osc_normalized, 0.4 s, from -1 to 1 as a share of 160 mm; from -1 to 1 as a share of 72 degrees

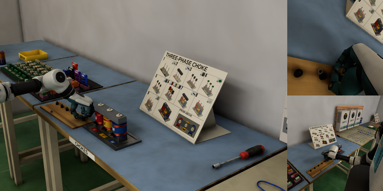R 436 -448 5, 0 0 -100, 78 -63 0, 0, tips 17 35 106, 19 56 107, 6 44 65, -10 41 58, -21 40 52. Base. Camera -654 -1461 663, 78 51 -35, 54 -84 -1

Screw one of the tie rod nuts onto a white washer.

[0.000, -0.002, 0.147, 0.000, 0.000, 0.000, 1.00, 0.000, 0.000, 0.000, 0.000, -0.008, 0.004, 0.000, 0.006, -0.003, 0.003, 0.010, -0.004, -0.003, 0.006, -0.004, 0.000, 0.000, 0.000]
